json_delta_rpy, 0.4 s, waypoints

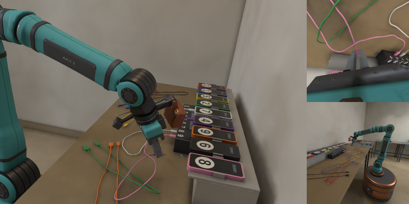R 581 -167 92, 35 9 -93, -25 97 0, 11. Camera 494 -807 513, 8 92 -37, 99 -5 10

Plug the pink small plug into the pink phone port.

{"arm": {"position": {"x": 22.5, "y": -45.7, "z": 35.8}, "rotation": {"roll": -0.1, "pitch": 0.0, "yaw": -24.1}, "grip": 0.00}}
